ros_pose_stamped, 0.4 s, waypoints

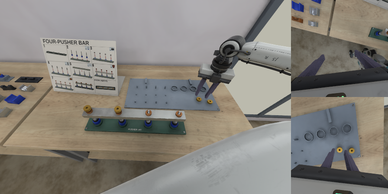R 392 -448 52, 0 0 -100, -67 -74 0, 40. L 392 443 257, 0 0 -100, 0 -100 0, 128. Base. Head -20 50. Camera 142 -26 480, 60 -22 -77, -34 -94 0
right_pose: {position: {x: 0.3924, y: -0.4481, z: 0.0521}, orientation: {x: -0.932, y: 0.362, z: -0.002, w: 0.000}}
right_gripper: {position: 0.0396}
left_pose: {position: {x: 0.3915, y: 0.4425, z: 0.2567}, orientation: {x: 1.000, y: 0.000, z: 0.000, w: 0.000}}
left_gripper: {position: 0.1280}
base: {forward: 0.0000, left: 0.0000, turn_left: 0.000}
head: {pan: -0.349, tilt: 0.871}

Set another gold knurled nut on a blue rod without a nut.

right_pose: {position: {x: 0.3919, y: -0.4472, z: 0.0150}, orientation: {x: -0.932, y: 0.362, z: -0.001, w: 0.000}}
left_pose: {position: {x: 0.3914, y: 0.4425, z: 0.2567}, orientation: {x: 1.000, y: 0.000, z: 0.000, w: 0.000}}
base: {forward: 0.0000, left: 0.0001, turn_left: 0.000}
head: {pan: -0.347, tilt: 0.871}
